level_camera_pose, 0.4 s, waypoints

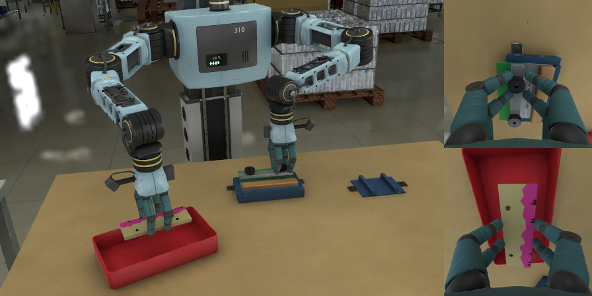R -173 547 828, 0 100 0, -41 0 91, 43, tips 18 -30 131, 19 30 131, -19 30 131, -19 -30 131. L 140 571 1113, 1 100 0, 15 0 -99, 17, tips 19 17 131, 19 -16 131, -19 -16 131, -19 16 131. Base. Camera 1412, -2 42 91, 100 5 0
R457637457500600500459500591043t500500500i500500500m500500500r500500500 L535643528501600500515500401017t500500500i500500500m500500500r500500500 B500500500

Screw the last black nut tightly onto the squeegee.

R457636457500600500459500591028t500513498i500476492m500476493r500523494 L535643528500600500572500431017t500499500m500499500
